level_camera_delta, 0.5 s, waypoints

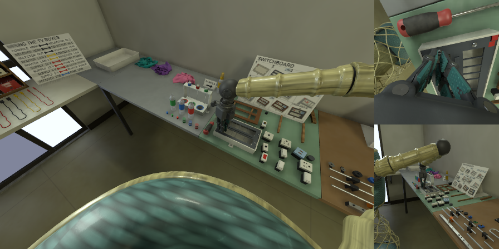R 193 544 425, 6 99 -12, 88 0 47, 8. Base. Camera 602, 0 77 63, 100 0 0

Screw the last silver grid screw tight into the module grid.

R480500502499623499492 B500500500
